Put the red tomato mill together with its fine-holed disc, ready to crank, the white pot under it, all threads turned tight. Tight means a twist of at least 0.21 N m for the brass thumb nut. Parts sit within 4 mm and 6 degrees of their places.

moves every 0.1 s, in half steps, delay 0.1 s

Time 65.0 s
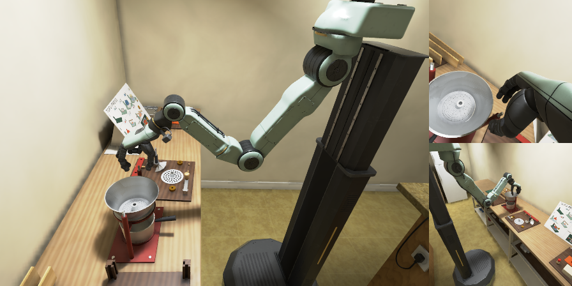C532 R441638430497600500400497496053t520520649i531592650m508592650r487548580e543632445

R501510602
R500510604
R500512604500500497500
R501516602
R500520601
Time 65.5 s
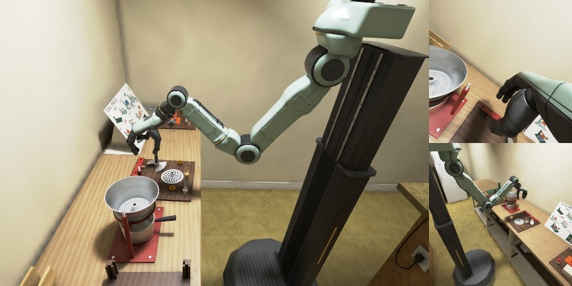C532 R442641459498600500400498495053t520520649i530592650m508592650r487548580e544632457

R499528599
R499534599502500499500
R499540597
R498544592500502497500
R497546585
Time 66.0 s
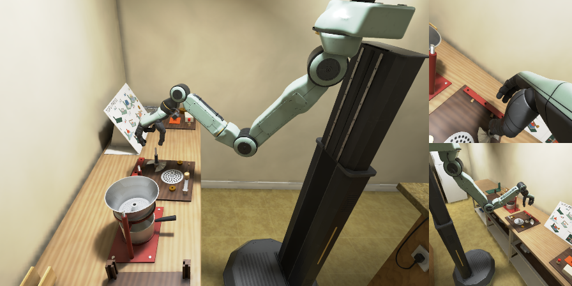C532 R441651486499600500400499495053t520520649i530592650m508592650r487548580e544631468

R498548574
R501546546
R501536520
R500520503
hold
